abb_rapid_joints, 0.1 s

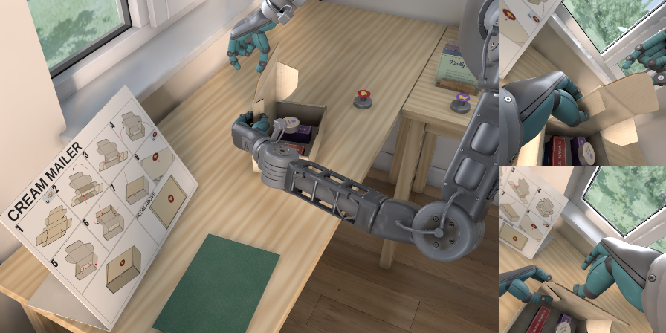R joints 90 20 -94 102 53 -86 91, 534 21 262, -2 0 -100, 99 -10 -2, 21, tips 15 23 123, 15 75 125, 7 44 74, -10 40 66. L joints 11 33 -33 95 106 -29 14, 512 45 140, -11 -98 -15, -99 9 12, 3, tips 14 -35 124, 21 -53 124, 4 -55 124, -12 -57 122. Torso joints 369. Base. Camera 320 1049 873, 16 -74 -66, -98 -19 -2
T_ROB_R: MoveAbsJ [90.2,19.6,-93.8,102.2,53.3,-86.2,91.0], vmax, fine, tool0;
T_ROB_R: g_MoveTo 21.4;
T_ROB_R: Set_thumb [15.3,22.8,123.5];
T_ROB_R: Set_index [15.0,74.5,125.2];
T_ROB_R: Set_middle [6.6,43.8,73.8];
T_ROB_R: Set_ring [-9.9,40.0,65.8];
T_ROB_L: MoveAbsJ [10.6,32.6,-32.7,95.5,106.1,-29.3,13.8], vmax, fine, tool0;
T_ROB_L: g_MoveTo 3.5;
T_ROB_L: Set_thumb [14.3,-35.5,123.6];
T_ROB_L: Set_index [20.7,-52.8,124.0];
T_ROB_L: Set_middle [4.3,-55.1,124.3];
T_ROB_L: Set_ring [-12.5,-56.8,121.6];
Set_torso [369.5];
Set_base [0.0,0.0,0.0];

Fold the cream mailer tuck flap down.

T_ROB_R: MoveAbsJ [88.8,20.0,-93.2,104.9,55.1,-87.8,92.5], vmax, fine, tool0;
T_ROB_R: g_MoveTo 25.6;
T_ROB_R: Set_thumb [15.3,18.3,124.5];
T_ROB_R: Set_index [15.0,74.4,125.2];
T_ROB_R: Set_middle [6.6,43.9,74.0];
T_ROB_R: Set_ring [-10.4,40.7,65.2];
T_ROB_L: MoveAbsJ [10.5,32.5,-33.3,95.0,105.6,-29.0,14.1], vmax, fine, tool0;
T_ROB_L: g_MoveTo 0.0;
T_ROB_L: Set_thumb [18.3,-62.5,111.6];
T_ROB_L: Set_index [19.7,-41.8,119.0];
T_ROB_L: Set_middle [4.7,-48.7,121.4];
T_ROB_L: Set_ring [-11.6,-52.2,120.2];
Set_base [-0.1,-0.1,0.0];
